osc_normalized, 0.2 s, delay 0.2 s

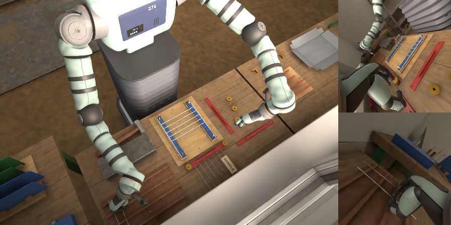R 574 -408 6, 18 -1 -98, -2 -100 0, 0, tips 15 33 90, 16 43 91, 6 36 56. L 558 205 98, 0 0 -100, 21 98 0, 19, tips 14 -17 91, 14 -61 92, 5 -36 62. Base. Camera 709 -263 1001, -37 22 -90, 52 85 0

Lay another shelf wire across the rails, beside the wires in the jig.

[0.001, -0.002, 0.108, 0.000, 0.000, 0.000, 1.00, 0.000, 0.000, 0.000, 0.000, 0.000, 0.000, 0.000, 0.000, 0.000, 0.002, -0.003, -0.001, 0.000, 0.000, 0.000, 0.53, 0.000, 0.000, 0.000, 0.000, 0.000, 0.000, 0.000, 0.000, 0.000, 0.000, 0.000, 0.000]
